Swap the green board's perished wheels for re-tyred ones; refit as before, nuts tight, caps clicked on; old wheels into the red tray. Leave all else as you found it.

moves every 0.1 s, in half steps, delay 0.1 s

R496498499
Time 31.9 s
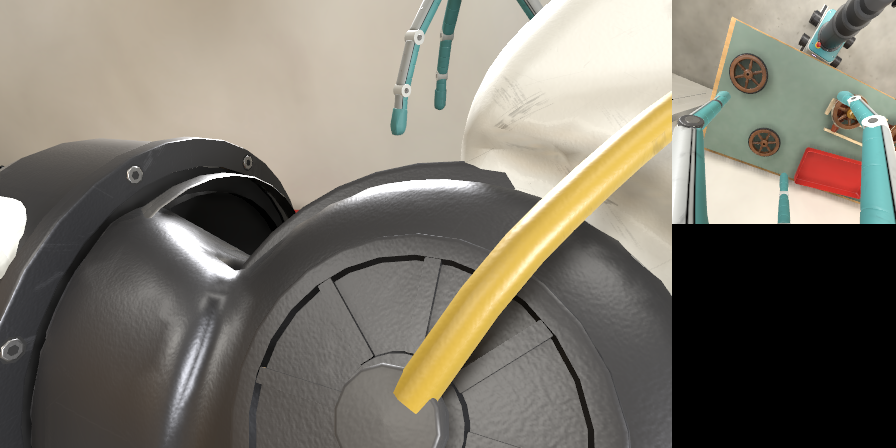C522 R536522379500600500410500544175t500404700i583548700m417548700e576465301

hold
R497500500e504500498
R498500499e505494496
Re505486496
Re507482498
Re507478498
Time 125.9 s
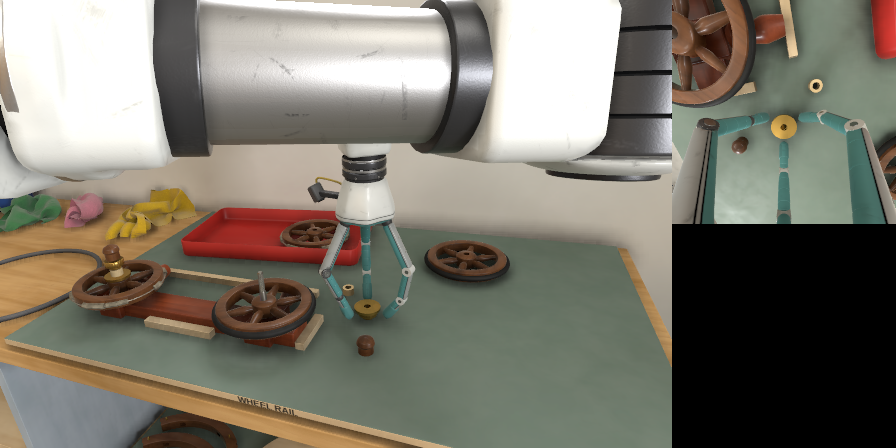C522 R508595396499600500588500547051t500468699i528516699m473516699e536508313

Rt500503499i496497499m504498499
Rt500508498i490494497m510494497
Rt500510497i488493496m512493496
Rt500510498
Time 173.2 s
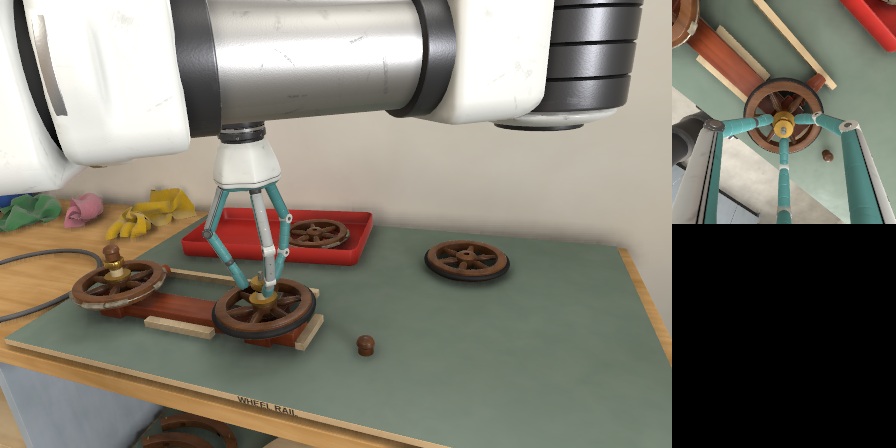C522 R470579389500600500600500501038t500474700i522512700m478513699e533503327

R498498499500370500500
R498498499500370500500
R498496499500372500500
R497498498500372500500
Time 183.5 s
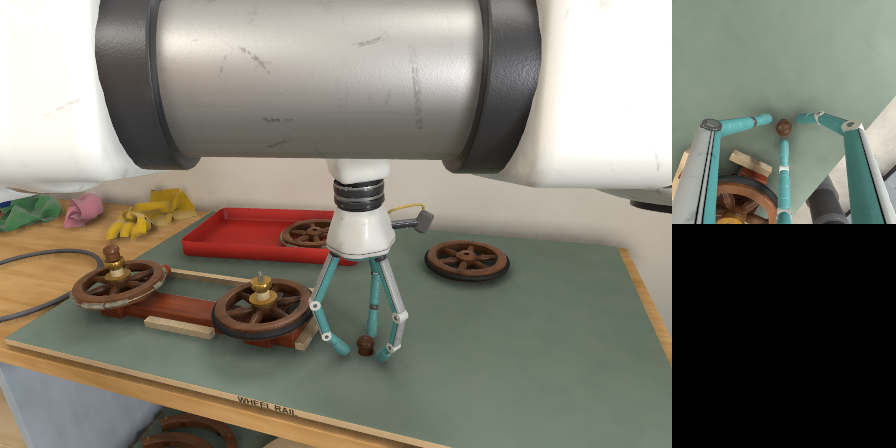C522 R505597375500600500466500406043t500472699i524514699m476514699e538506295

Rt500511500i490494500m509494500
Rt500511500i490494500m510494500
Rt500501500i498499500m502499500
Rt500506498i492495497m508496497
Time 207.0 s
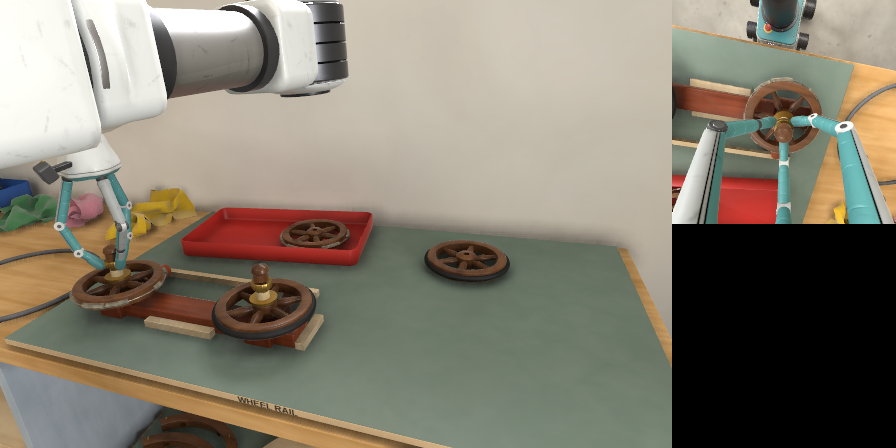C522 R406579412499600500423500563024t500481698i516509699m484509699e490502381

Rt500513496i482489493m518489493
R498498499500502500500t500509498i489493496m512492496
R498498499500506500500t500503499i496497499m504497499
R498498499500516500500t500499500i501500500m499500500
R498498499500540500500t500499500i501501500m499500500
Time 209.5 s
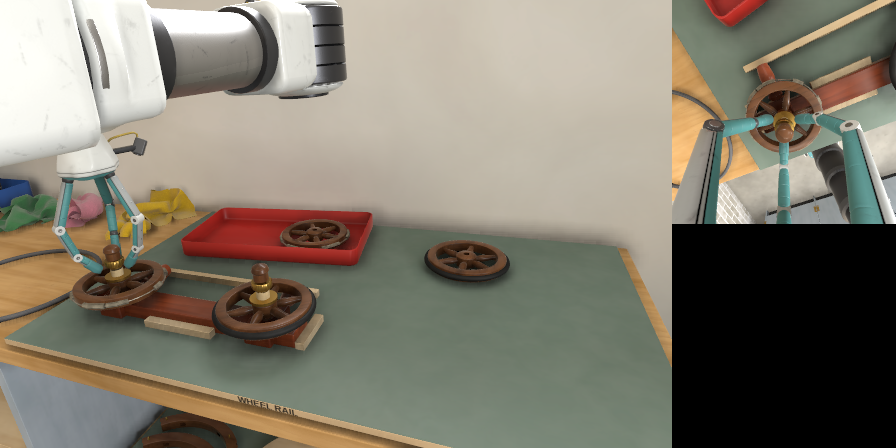C522 R407579412500600500517500402038t500475699i522513699m478513700e489502381

R497498498501638498500
R498498499500636500500
R498498499500636500500
R497498500500636500500
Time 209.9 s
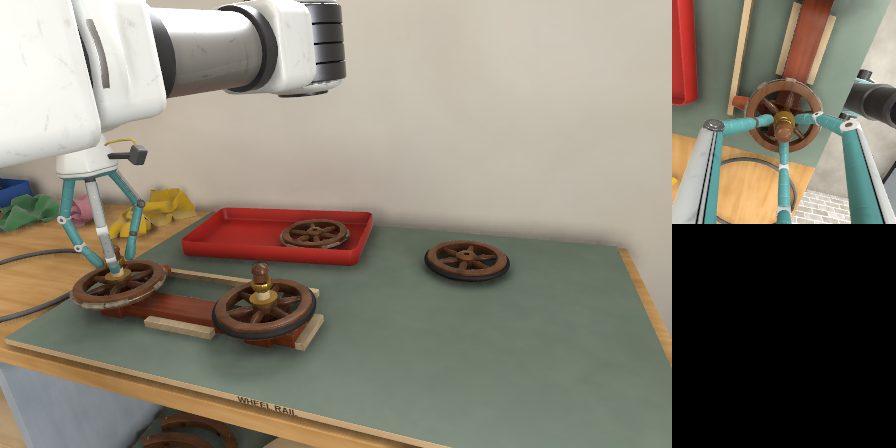C522 R407579412500600500436500423038t500475699i522513699m478513700e489502381

R496498499500634500500
R496498499500616500500
R498498499500592500500e504498498
R498498499500556500500
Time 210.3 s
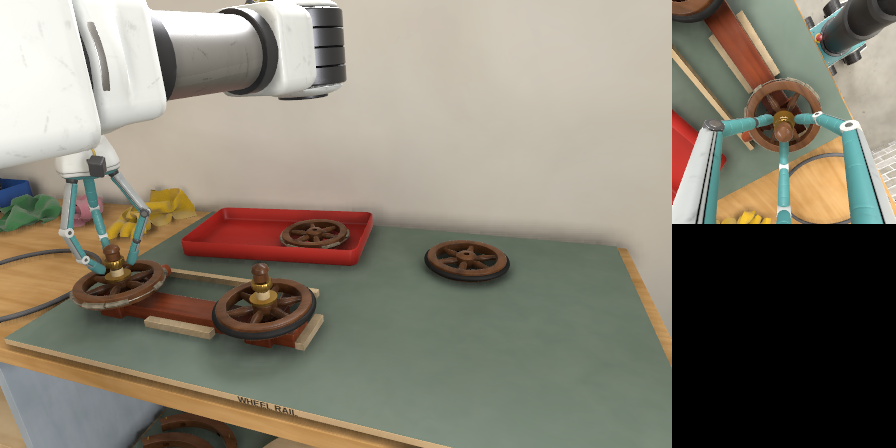C522 R407579412500600500400500496038t500475699i522513699m478513700e489503381

hold
hold
hold
hold
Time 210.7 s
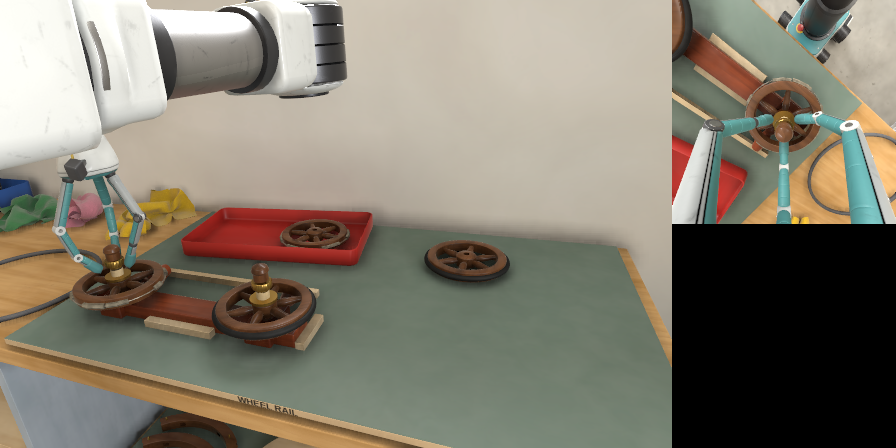C522 R407579412500600500402500520038t500475699i522513699m478513700e490502381

R497500498500496500500t500505500i496498500m505498500
R497500498500490500500i492495500
R498498499500482500500t500505500i496498500m504497500
R498498499500470500500t500505500i496498500m504497500
R498498499500450500500t500502499i497498499m503498499
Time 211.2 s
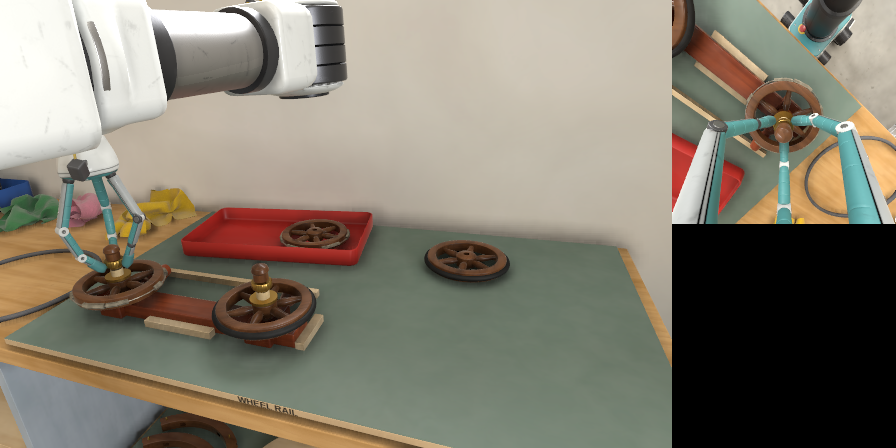C522 R407579412500600500401500515028t500479700i517510700m482511700e490502381

R497498500500428500500t500506498i491494497m509496497
R496498499500402500500t500509497i488491495m513494495
R496498499500382500500
R497498498501370498500
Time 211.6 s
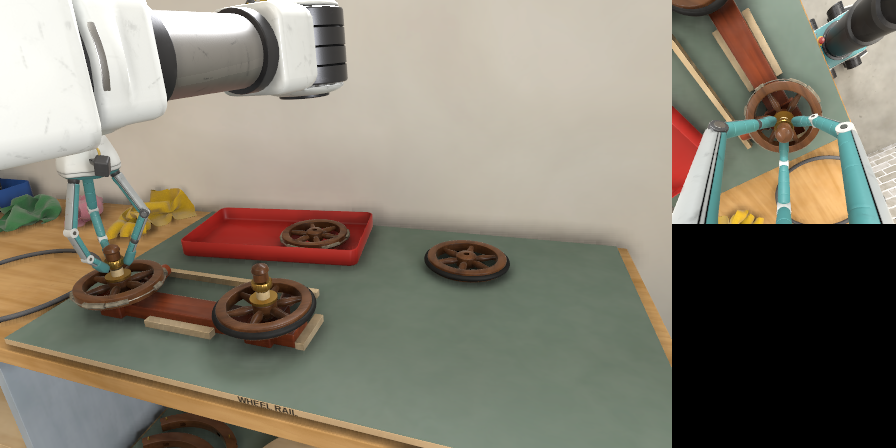C522 R407579412500600499404499473025t500481699i516510699m484509699e490502381

R498496499501366498500t500509497i488492496
R498496499501364498500t500510497i487491495m513494496
R498498499500364500500t500511497i486491495m514493495
R498498499500364500500t500512496i484489494m516492494
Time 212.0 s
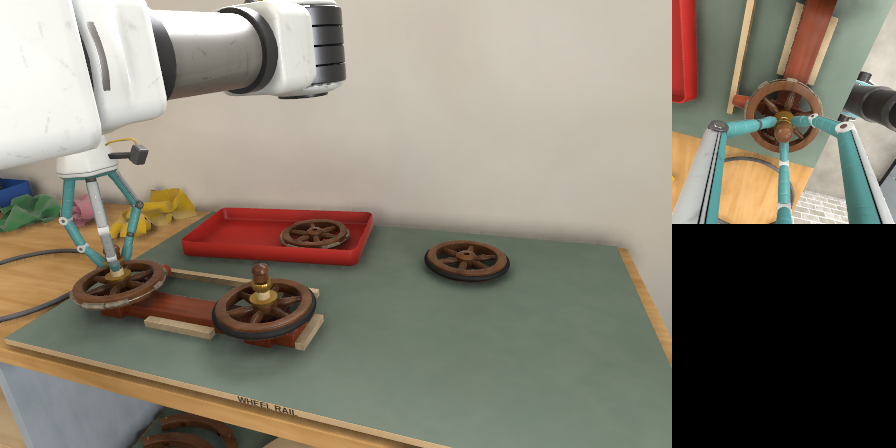C522 R407579412500600500456500410024t500481699i516509699m484509699e489502381

R497496498500366500500i483489494m517492494e504494498
R497496498500366500500
R497496498500364500500i484489494
R497498498500364500500
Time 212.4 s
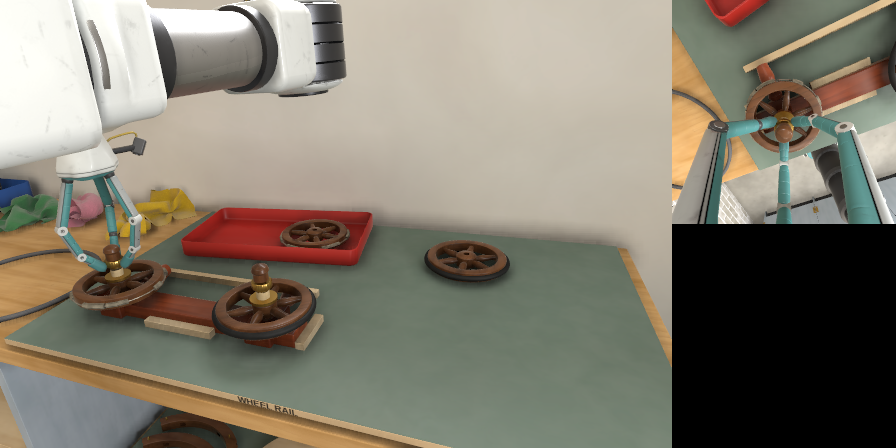C522 R407579412500600500538500408024t500482699i516509699m484509699e489502381

R497496498500364500500
R498496499500366500500
R498496499500366500500
R498498499500366500500
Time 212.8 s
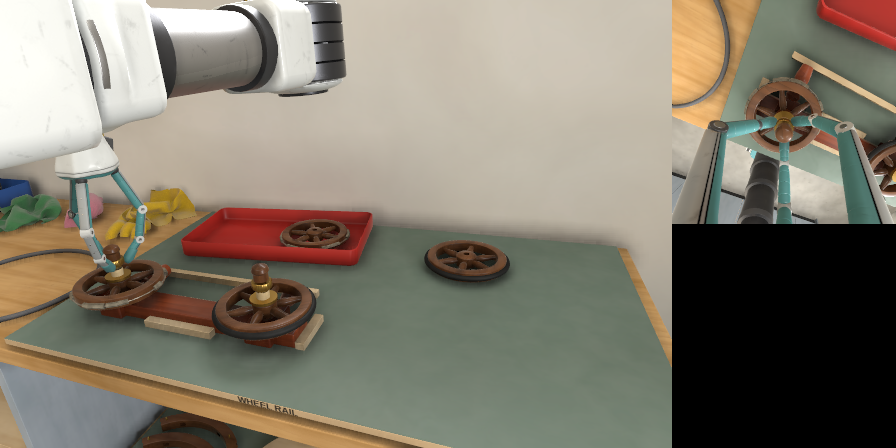C522 R407579412500600500595500469024t500482699i516509699m484510699e489502381

R498498499500364500500
R498496499500364500500e505494496
R498496499500366500500
R497496498500366500500
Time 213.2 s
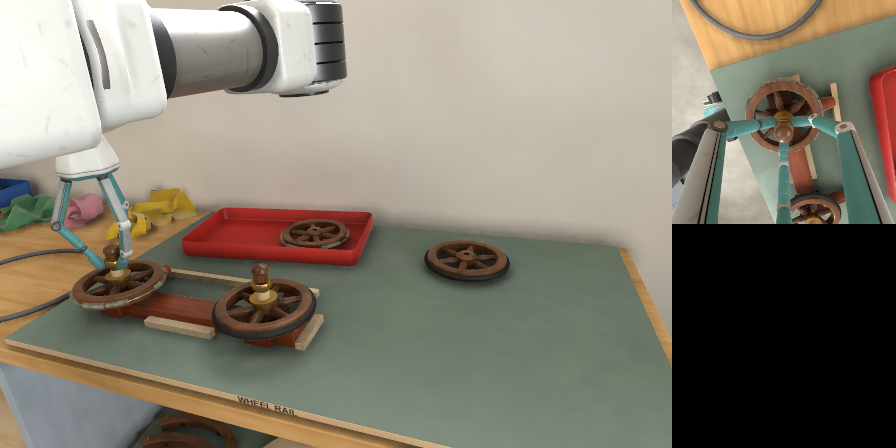C522 R407579412500600500586500552024t500481699i516509699m484509699e490502381

R496498499500366500500
R497496500500364500500
R498496499500364500500
R498496499500364500500
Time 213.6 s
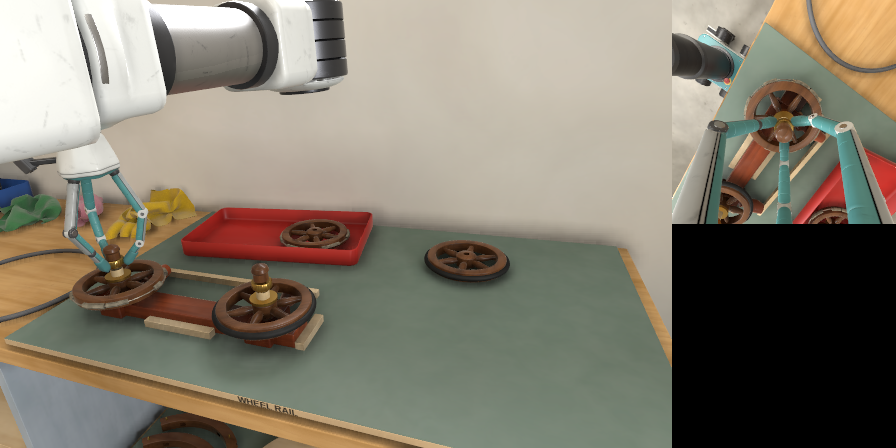C522 R407579412500600500518500598024t500481699i516509699m484510699e490501381

R497496498500368500500
R497496498500386500500
R497498498500410500500
R497498500500446500500
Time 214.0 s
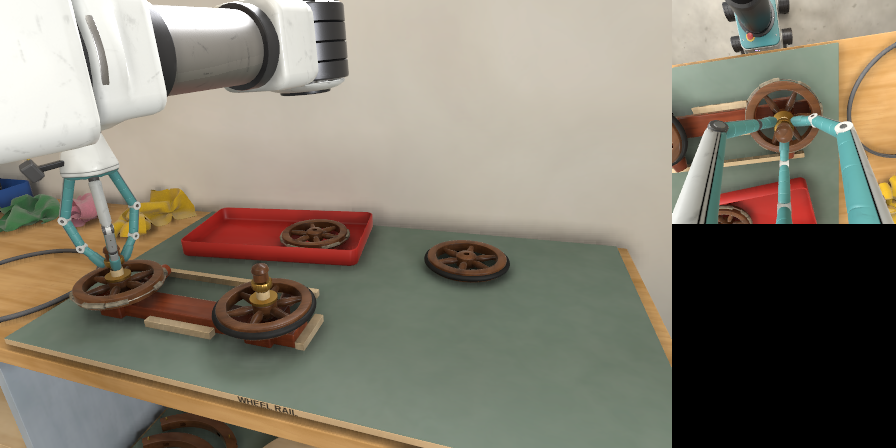C522 R407579412499600500435499576024t500482699i516509699m484510699e490502381

R497496500498474499500
hold
R497498498i482490493
hold
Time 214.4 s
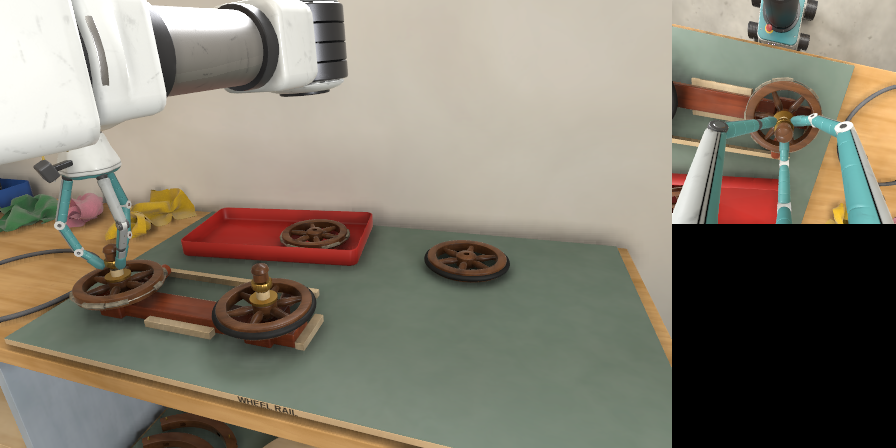C522 R407579412499600499422500563024t500481699i516509699m485510699e490502381

R497496498501502498500t500509498i487492495m512494496
R498496499501506498500t500503500i496497499m504498499
R498498499500516500500t500499500i501500500m499500500
R498498499500540500500t500499500i501501500
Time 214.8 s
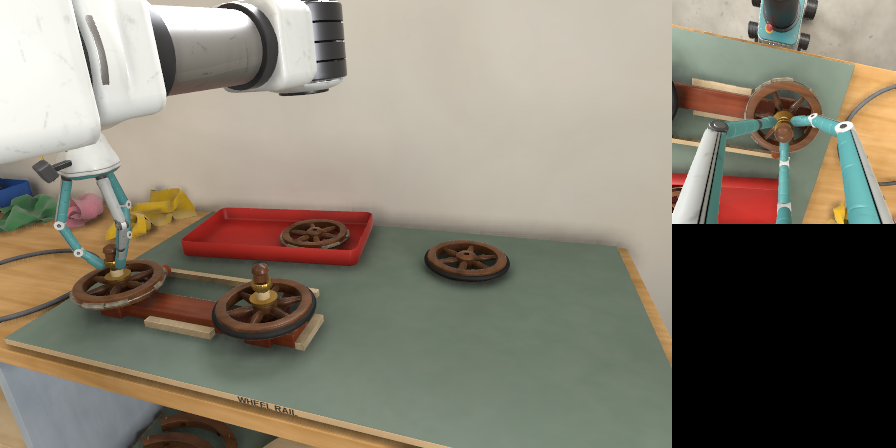C522 R407578412500600500423500564025t500481699i516509699m484510699e489501381

R497498498500568500500t500498500i501501500m498501500
R497498498500598500500t500498500i501501500m498501500
R497498498500620500500t500497500i502502500m497501500e504496498
R498498499500632500500
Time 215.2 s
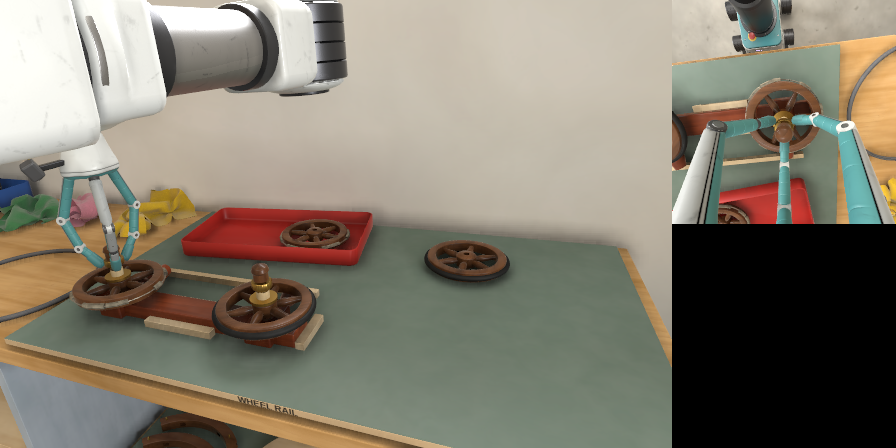C522 R407578412499600500461500592030t500478699i519510700m482512699e490501381

R497498500500636500500i503502500m498501500
R496498499500638500500t500499500m498501500
R497498498500638500500t500498500
R497498498500638500500
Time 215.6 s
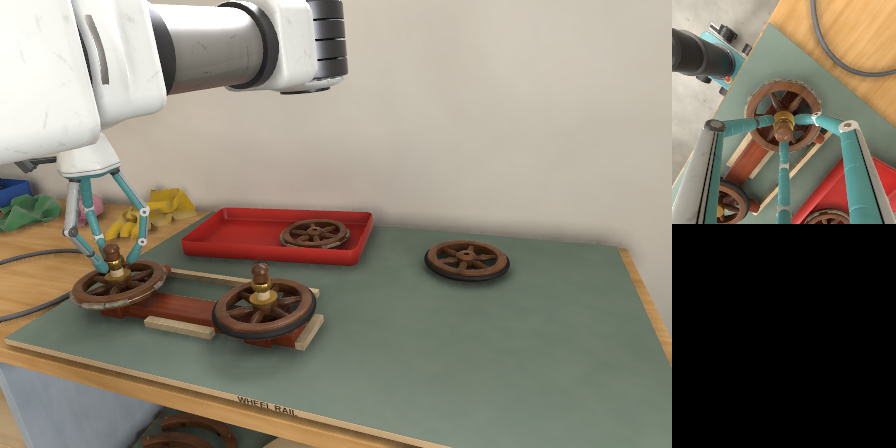C522 R407578412499600500535500594036t500476699i522512700m479512699e490501381

R498498499500638500500
R498500499501638498500
R498500499501638498500
R496498499500636500500e500496500
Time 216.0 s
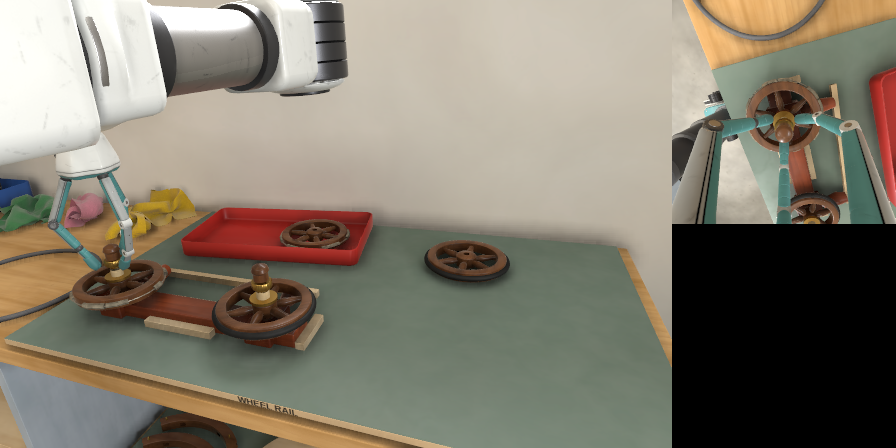C522 R407578412500600500594500533038t500475699i522513700m478513699e490502381

R496498499500636500500
R498498499500636500500
R498498499500638500500
R498498499500638500500
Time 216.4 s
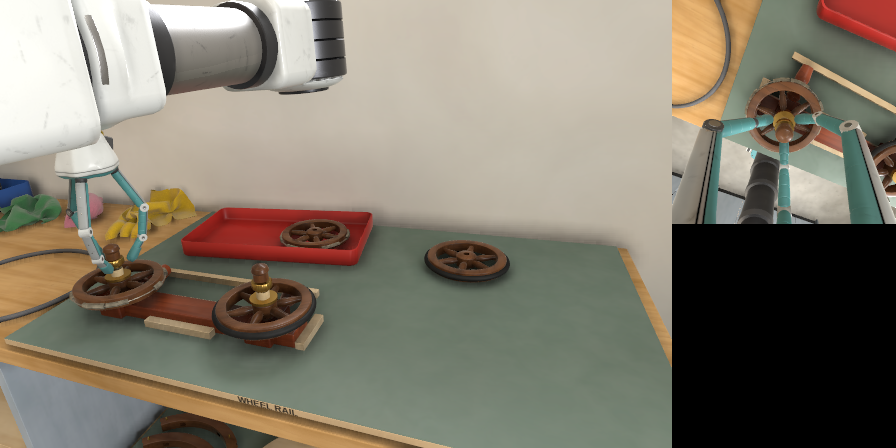C522 R407578412500600500586500449038t500475699i522513700m478513699e489501381

R497498500500638500500
R496498499500638500500
R497498498500636500500
R497498498498636499500e500498500
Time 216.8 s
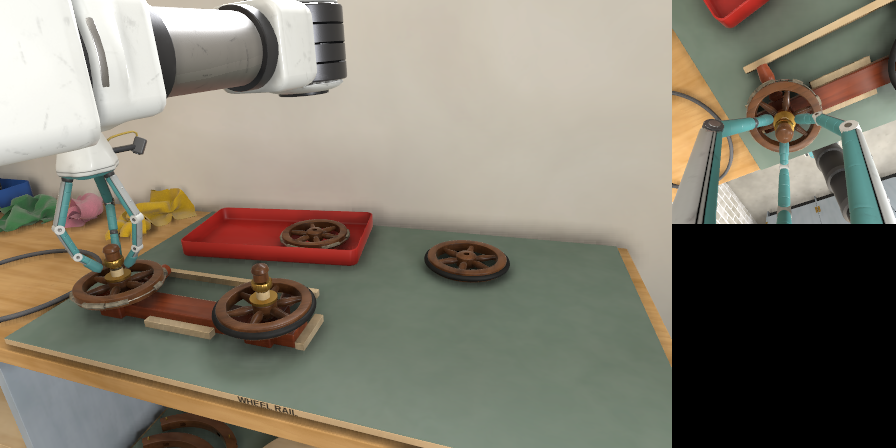C522 R407578412500600500516500401038t500475699i522513700m478513699e490502381

R498498499498638499500
R497498500498638499500
R498500499500638500500
R498498499500636500500
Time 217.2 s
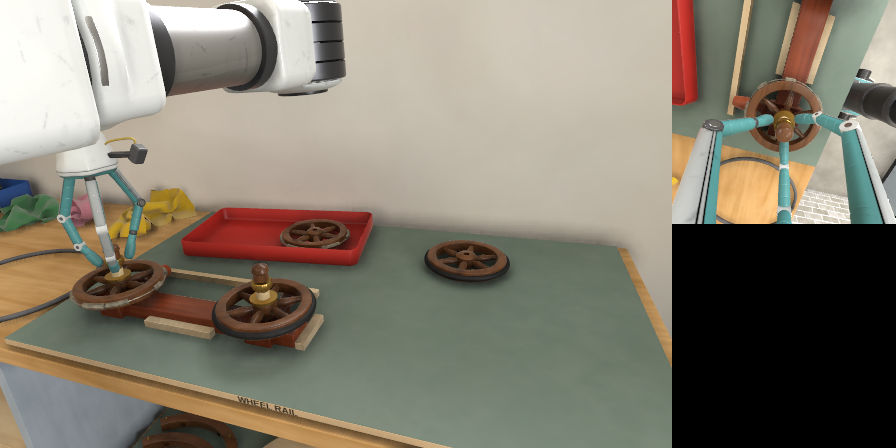C522 R407578412500600499435500424038t500475699i522513700m478513699e489502381

R498498499500634500500
R497498498500616500500
R497500498500592500500
R498498499500554500500
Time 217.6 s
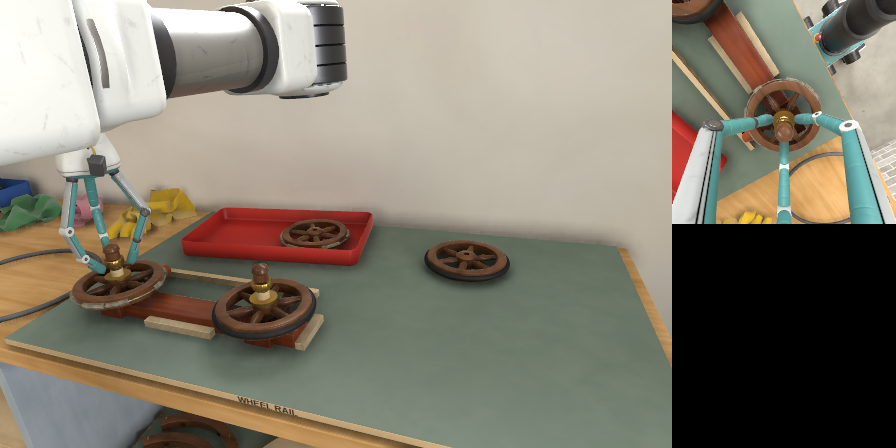C522 R407578412500600500400500497038t500475699i522513700m478513699e490502381

R498498499500524500500
hold
hold
hold
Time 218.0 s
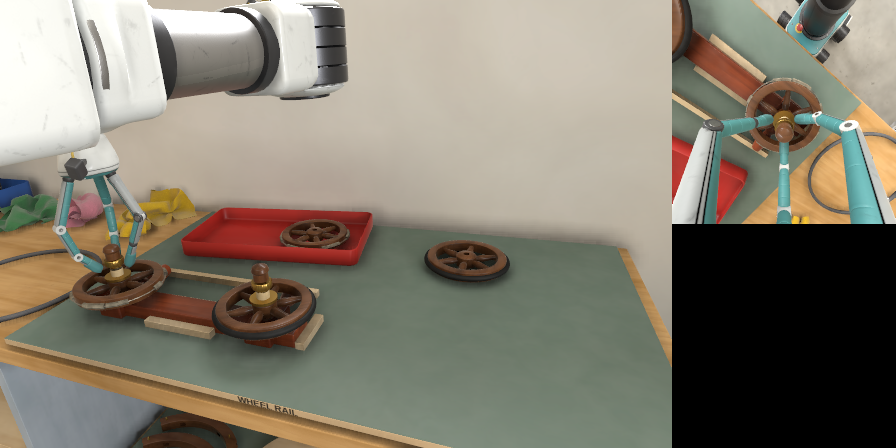C522 R407578412499600500402499521038t500475699i522513700m478513699e490503381

R496498499500496500500t500505500i495497500m504497500
R496498499500492500500t500509500
R497498498500482500500t500504500m504497500
R498498499501470498500t500499500i495498500m504498500
R498498499501450498500t500502499i497498499m502499499
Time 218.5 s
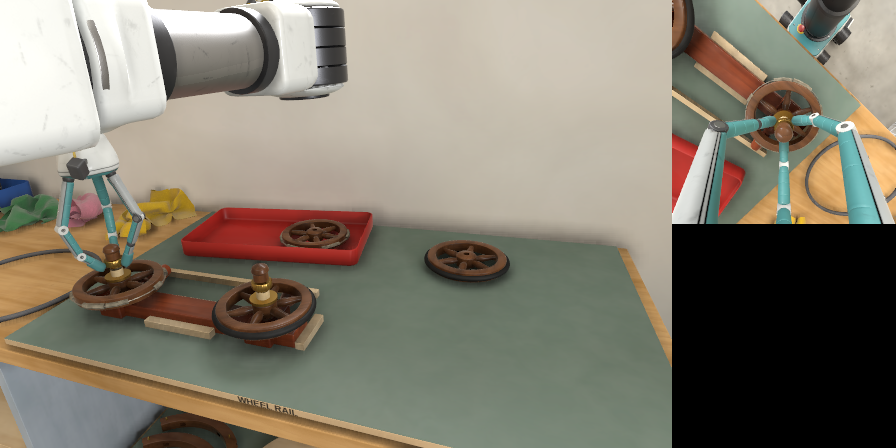C522 R407578412499600500401499516028t500480700i518510700m482510699e490503381

R497498500498428499500t500508498i491494497m509495497
R498498499498402499500t500514496i485490493m515492494
R497498498500380500500t500514496i482488493m518491494e500494500
R497498498502370501500
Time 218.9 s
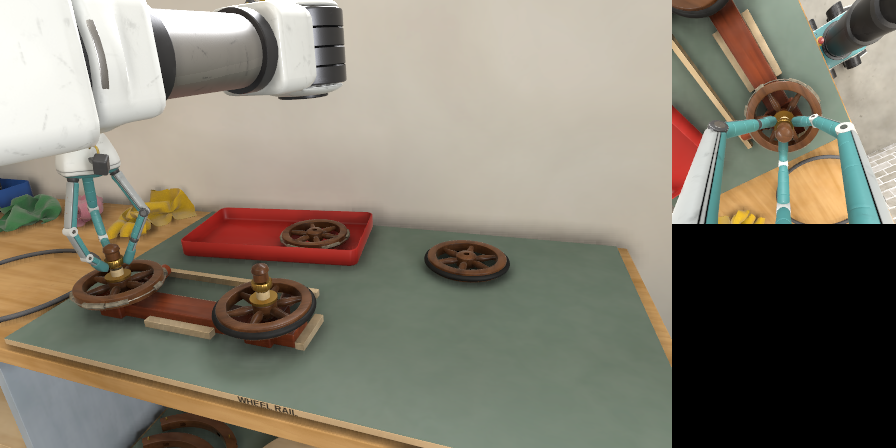C522 R407578412500600499404500474025t500481699i516511699m483508699e489502381

R497498498500366500500i484488493m518492494
R498498499500366500500
R496498499501364498500t500512497i486490495m516494495
R497498498500364500500t500513496i484489494m517492494
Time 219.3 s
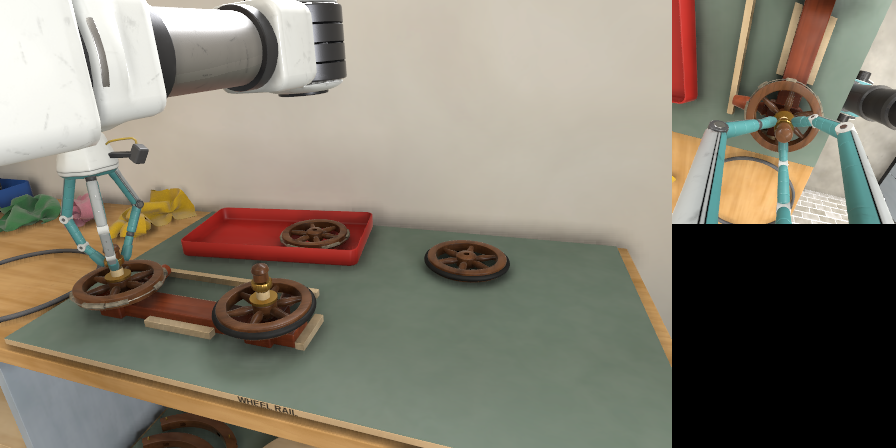C522 R407578412500600499455499411024t500481699i515510699m483508699e489502381

R497498498500364500500
R498498499500366500500i483489493
R498498499502366501500
R498498499502366501500
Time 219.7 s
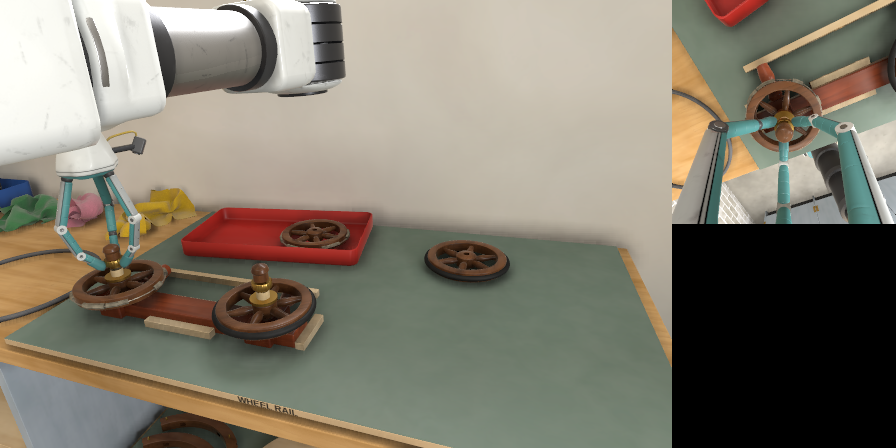C522 R407578412500600500538499408024t500482699i516510699m484509699e489502381

R498498499500364500500
R498498499501364498500
R498498499501364498500
R498498499500366500500
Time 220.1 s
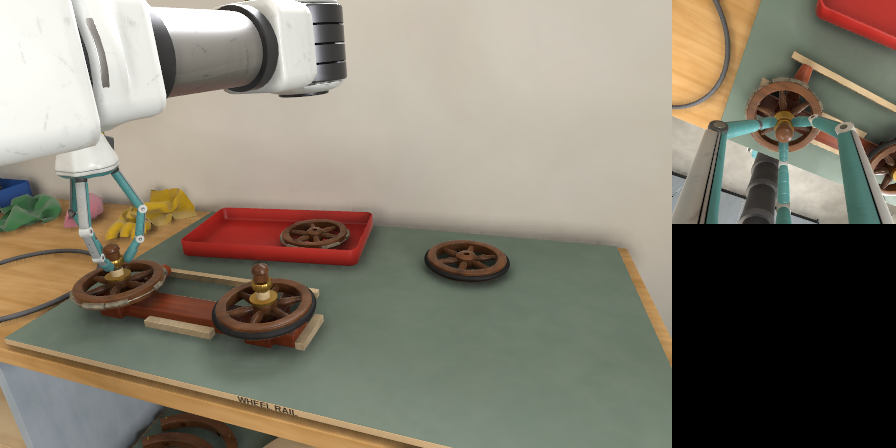C522 R407578412500600500595500468024t500482699i515510699m483509699e490502381

R498498499500366500500e504494498
R498498499500366500500
R498498499500364500500
R497498500500364500500
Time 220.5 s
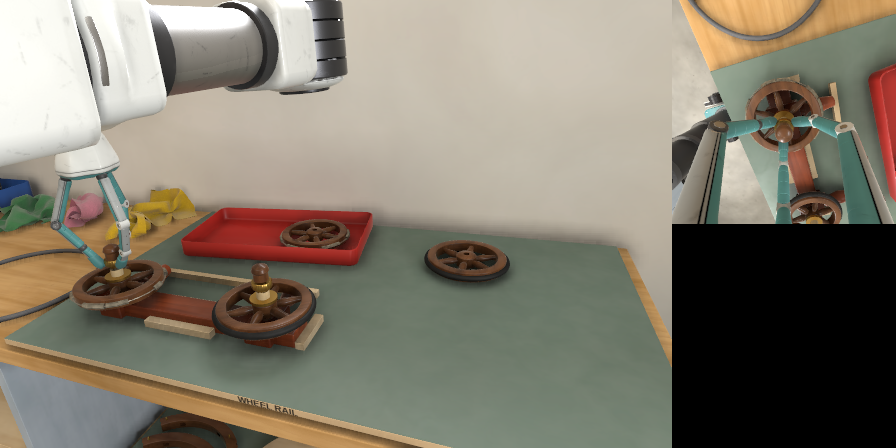C522 R407578412500600500586500551024t500481699i516510699m484508699e490501381

R497498500500366500500
R498498499500366500500i483490494m518493494
R498498499500366500500
R497498500500364500500
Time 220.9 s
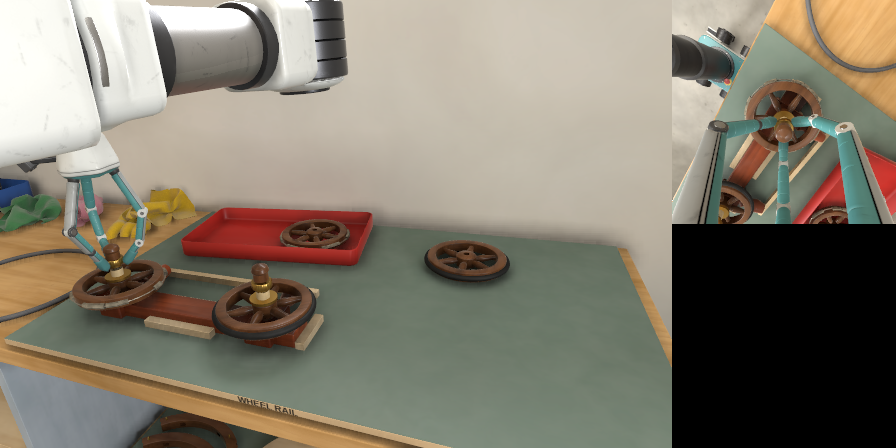C522 R407578412500600500519500598024t500482699i516510699m484509699e490501381

R497498500500368500500
R496498499500386500500
R496498499500410500500
R496498499500444500500
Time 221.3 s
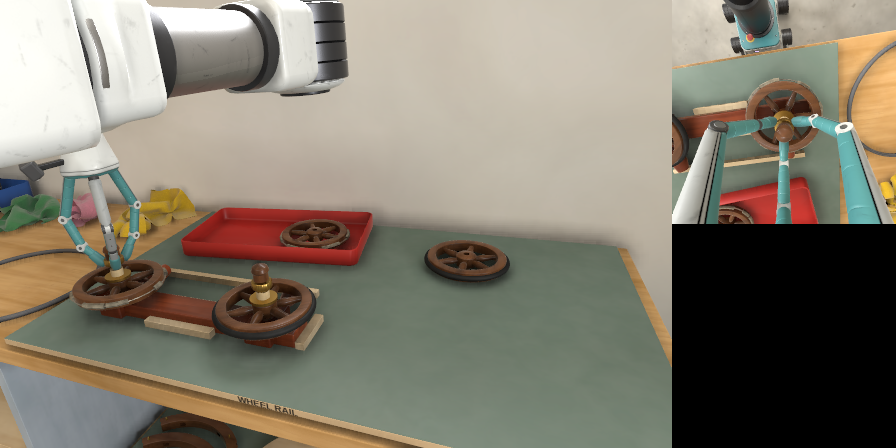C522 R407578412499600500441500581024t500482699i516510699m484509699e490502381

hold
hold
hold
hold
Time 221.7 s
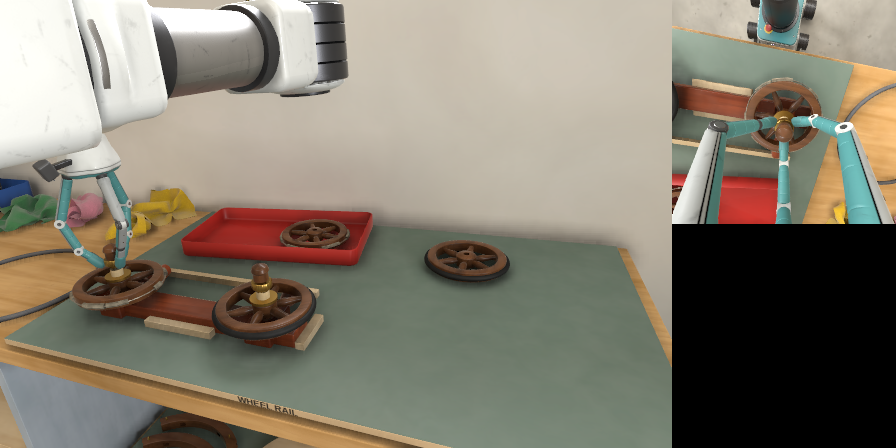C522 R407578412499600499423500564024t500482699i516510699m484509699e490502381

R497498498501506498500t500507498i491495497m509496497
R497498498501516498500t500501500i500500501m500500501
R497498498500540500500t500499500i501501500m499500500
R497498500500568500500t500498500i501501500m499500500e504496498
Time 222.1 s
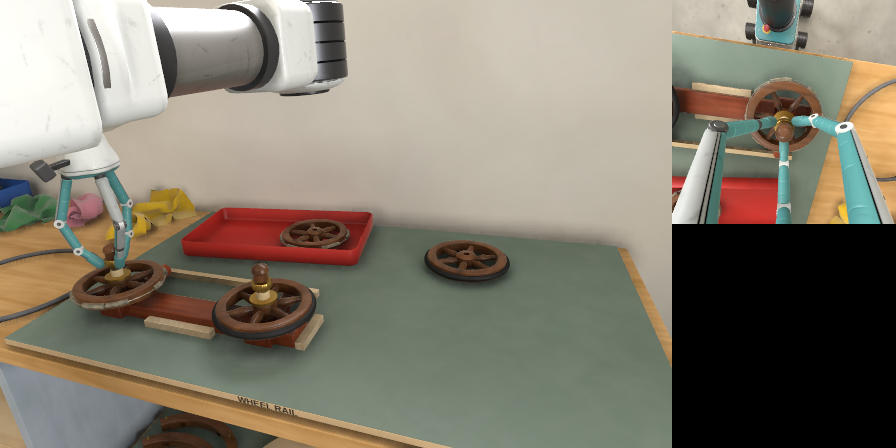C522 R407578412500600500428500569026t500481699i517510700m483510700e490501381

R497498500500598500500t500498499i501501499m498500499
R498498499500620500500t500497500i502501500m498501500
R497498498500632500500t500497500i503502500m497502500
R497498498500636500500i503502500
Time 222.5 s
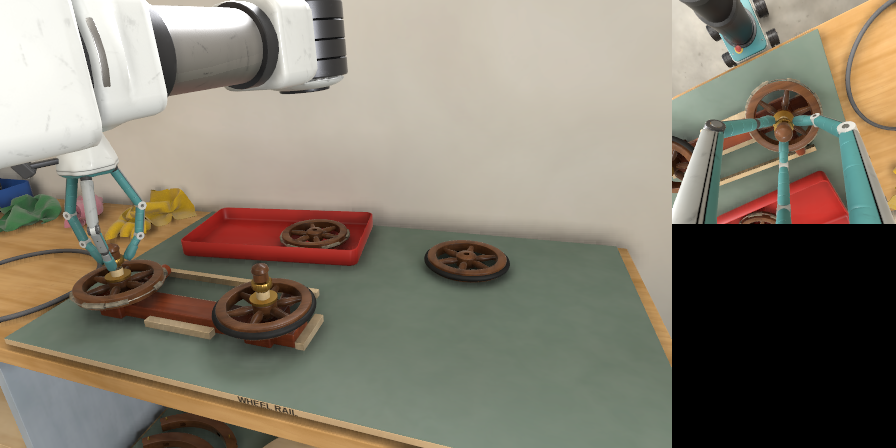C522 R407578412500600500482500598031t500478699i518512699m481511699e490501381

R497498498500636500500i503501500m498501500
R498500499500636500500t500499501m499501500
R498500499500636500500m499501500
R498498499500638500500e501496498
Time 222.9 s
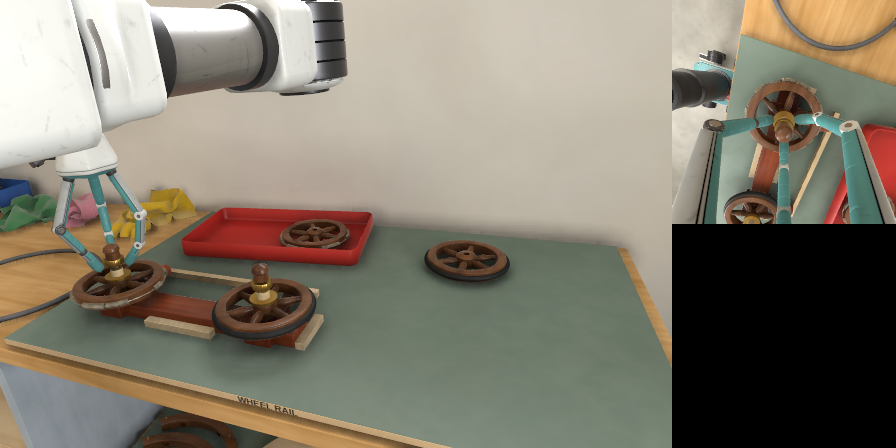C522 R407578412500600500563500577037t500475699i522513700m479512699e490501381

R497498500500638500500
R496498499500638500500
R497500498500636500500
R498498499500636500500
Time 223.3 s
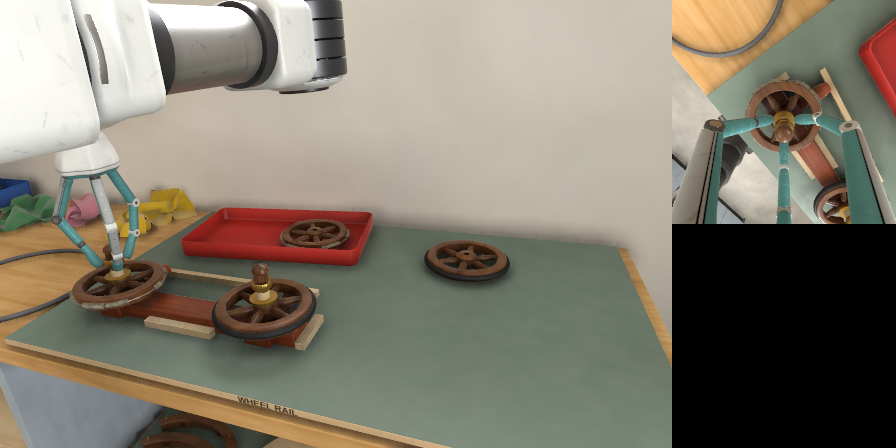C522 R407578412500600500600500501037t500475700i522513700m478513699e490501381

R498498499501636498500
R498498499501636498500
R497498498500636500500
R497498498500638500500e500498500
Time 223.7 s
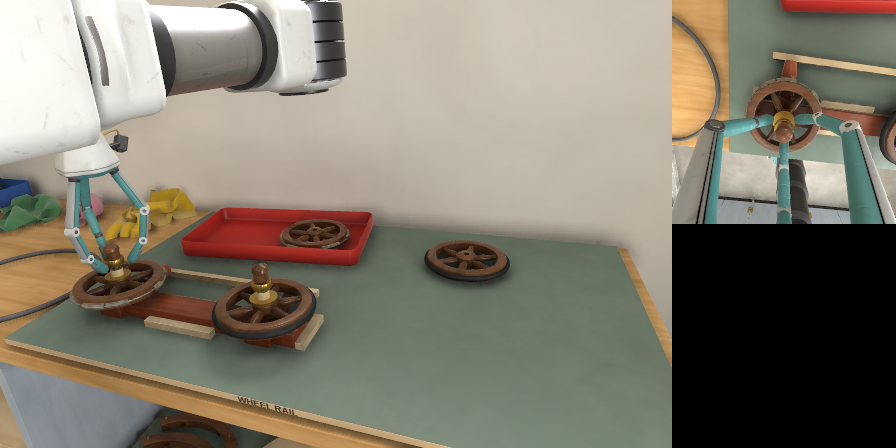C522 R407578412500600500566500425037t500475700i522513700m478513699e489501381

R498498499500638500500
R497498500498638499500
R497498500500636500500
R496498499500636500500
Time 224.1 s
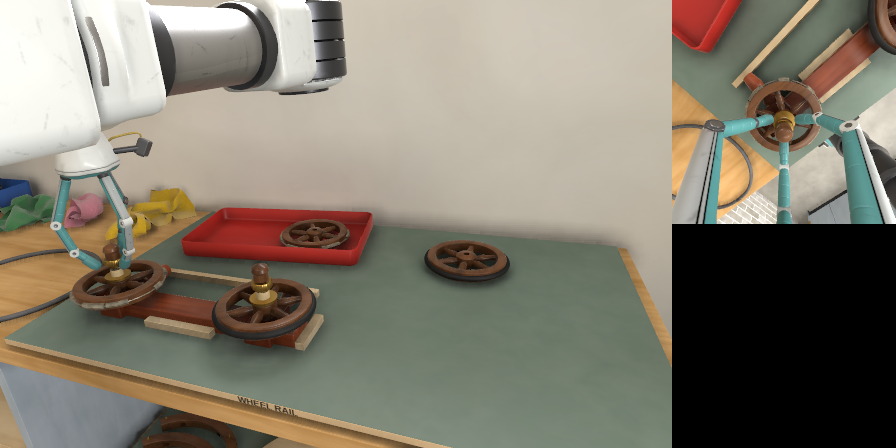C522 R407578412500600500484500401037t500475700i522513700m478513699e489501381

R497498498500636500500
R498498499500638500500
R498498499500638500500e504498498
R498498499500634500500
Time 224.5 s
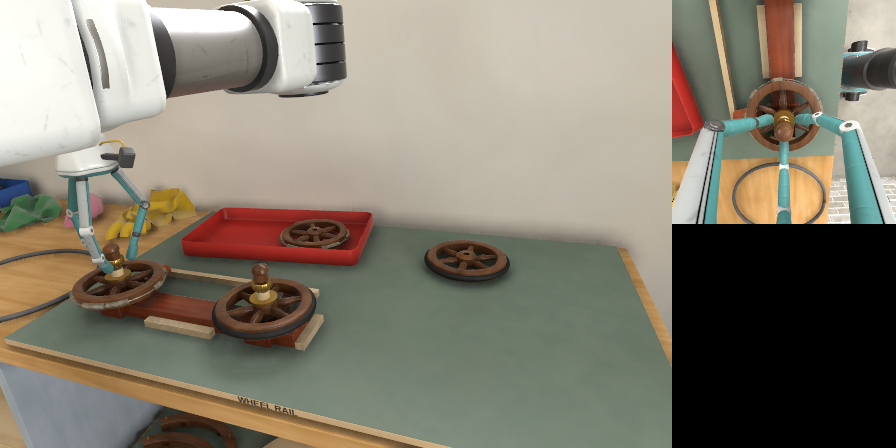C522 R407578412500600500414500448037t500475700i522513700m478513699e490502381

R498498499498616499500
R497500498498590499500
R496500499500554500500
R497498498500524500500
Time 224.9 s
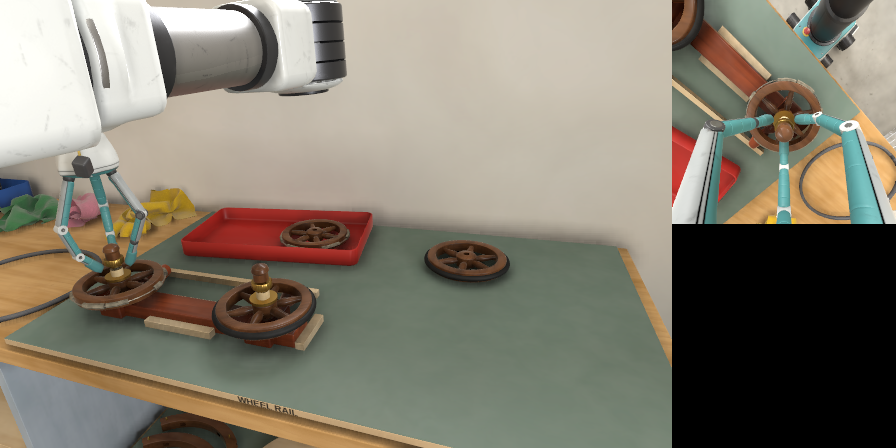C522 R407578412500600499401500514037t500475700i522513700m478513699e489501381

R498498499
R498498499
R497498500500500500500
Rt500503500i498498500m502499500
